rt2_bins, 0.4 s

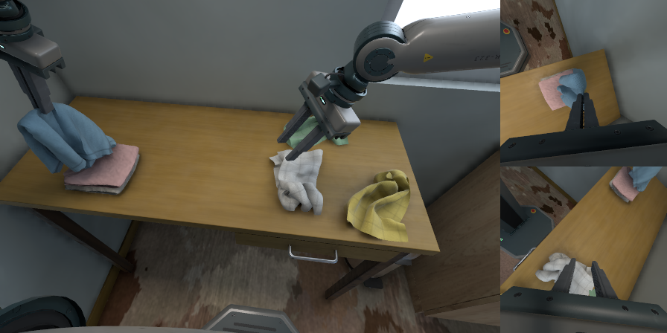R 516 -31 986, 0 42 -91, 87 45 21, 39. L 491 500 1076, 1 34 -94, 16 93 33, 4. Base. Head 7 53. Camera 129 11 1413, 60 7 -80, 12 -99 0

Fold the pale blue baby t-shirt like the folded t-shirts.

0 128 128 128 128 128 128 178 128 142 127 132 123 143 255 128 128 128 128 128
